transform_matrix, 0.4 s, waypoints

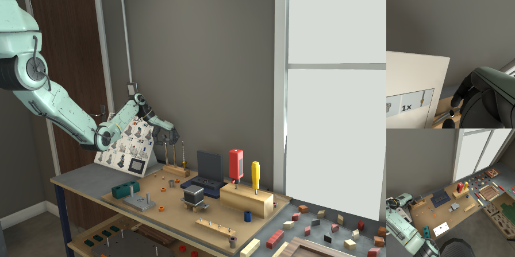R 731 233 149, 0 0 -100, 76 -65 0, 13, tips 22 33 128, 23 79 130, 8 52 89, -13 48 80. Base. Camera -171 -1035 641, 63 73 -26, 75 -66 -6
matrix: 0.655 0.756 -0.001 0.731 0.756 -0.655 0.004 0.233 0.002 -0.003 -1.000 0.149; gripper: 0.013; thumb: 0.022 0.033 0.128; index: 0.023 0.079 0.130; middle: 0.008 0.052 0.089; ring: -0.013 0.048 0.080
base: 0.000 0.000 0.000

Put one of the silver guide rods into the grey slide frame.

matrix: 0.658 0.753 0.002 0.731 0.753 -0.658 0.004 0.233 0.004 -0.001 -1.000 0.143; gripper: 0.012; thumb: 0.022 0.034 0.128; index: 0.023 0.079 0.131; middle: 0.008 0.052 0.090
base: 0.000 0.000 0.001
